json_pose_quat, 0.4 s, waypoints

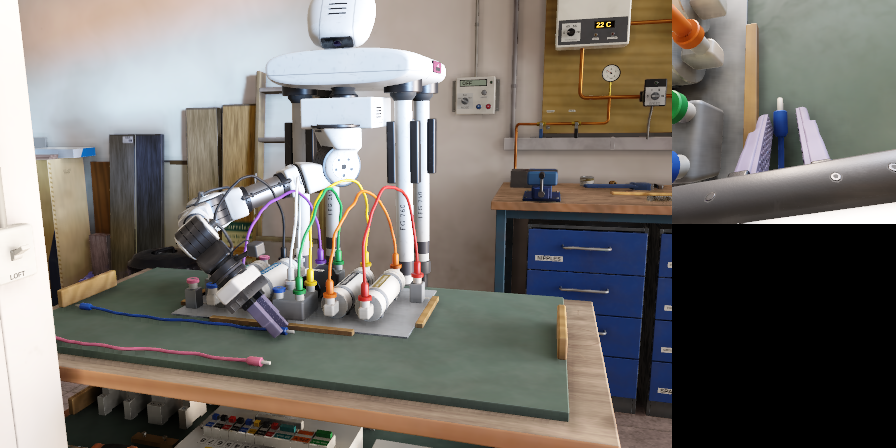R 788 63 32, -8 67 -74, 99 12 0, 26. Base. Camera 1785 527 429, -93 -32 -18, -32 95 -2
{"arm": {"position": [0.788, 0.063, 0.032], "rotation": [0.269, -0.620, -0.698, -0.238], "gripper": 0.026}, "base": [0.000, 0.000, 0.000]}

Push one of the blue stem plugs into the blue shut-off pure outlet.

{"arm": {"position": [0.787, 0.063, 0.032], "gripper": 0.000}}
